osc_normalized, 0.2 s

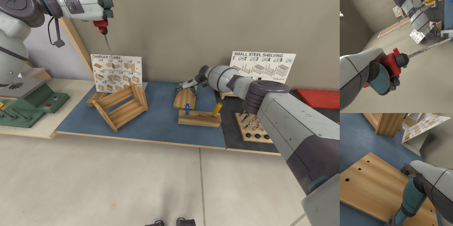R 917 -210 777, 0 1 -100, 31 95 1, 119, tips 21 -33 140, 30 147 142, 6 147 143. L 817 175 1349, 93 -35 -10, 34 94 -11, 0, tips 13 -56 140, 27 -38 131, 8 -44 97. Base. Head -5 50. Camera 197 -7 1429, 64 -6 -77, -9 -100 0

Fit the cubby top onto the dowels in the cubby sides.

[-0.003, 0.185, 0.001, -0.001, 0.000, -0.047, -1.00, 0.000, 0.000, 0.000, -0.005, -0.006, 0.000, 0.001, -0.006, 0.000, 0.000, 0.000, 0.000, 0.000, 0.000, 0.000, 1.00, 0.000, 0.000, 0.000, 0.000, 0.000, 0.000, 0.000, 0.000, 0.000, 0.000, 0.000, 0.000, 0.000, 0.000]
